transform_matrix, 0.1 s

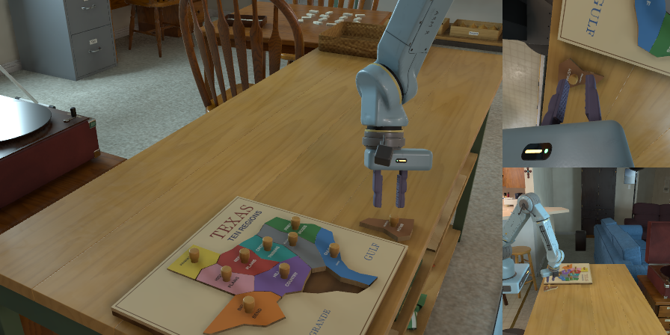R 393 -74 63, -16 31 -94, 88 48 1, 27. Base. Camera 205 698 530, 44 -77 -47, -87 -49 0
matrix: -0.452 0.877 -0.162 0.393 0.820 0.480 0.313 -0.074 0.352 0.008 -0.936 0.063; gripper: 0.027
base: 0.000 0.000 0.000

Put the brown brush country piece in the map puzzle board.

matrix: -0.341 0.931 -0.130 0.381 0.863 0.365 0.348 -0.085 0.372 0.006 -0.928 0.058
